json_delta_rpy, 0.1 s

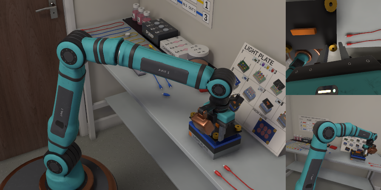R 565 -471 112, 0 0 -100, 29 -96 0, 33. Base. Camera -118 -1504 1110, 30 77 -56, 93 -37 -2

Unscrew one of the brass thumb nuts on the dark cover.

{"arm": {"position": {"x": 0.4, "y": 0.8, "z": -0.6}, "rotation": {"roll": 0.0, "pitch": 0.0, "yaw": 0.3}, "grip": 0.00}}
